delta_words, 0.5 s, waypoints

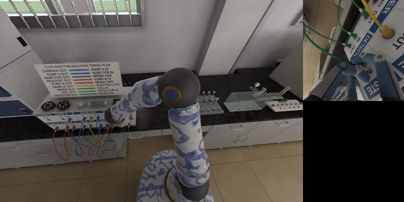R -172 607 389, -3 89 46, -5 -46 88, 13, tips 0 28 101, 8 -1 127, -8 -1 127. Base. Head -5 47. Camera 747, 0 73 68, 100 0 0

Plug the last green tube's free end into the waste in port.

R up 3 away 6 tipaway 0 close 1t500500500i485500489m515500490 B500500500
